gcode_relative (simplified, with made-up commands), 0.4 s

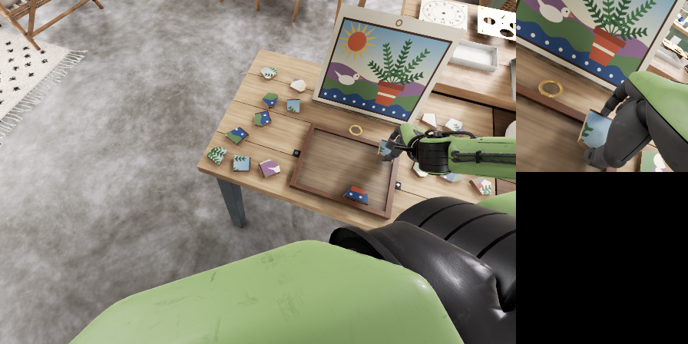R 357 -493 55, 14 5 -99, 74 -67 7, 33, tips 16 15 124, 15 81 126, 7 45 63, -10 43 55. Base. Head -17 64. Camera 109 -19 683, 42 -13 -90, -30 -95 0

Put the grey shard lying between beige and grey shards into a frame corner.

G91 G1 X-1.0 Y0.1 Z-1.2 A0.0 B0.0 C0.3 S17.8
M100 (base) 0.0 0.0 -0.1
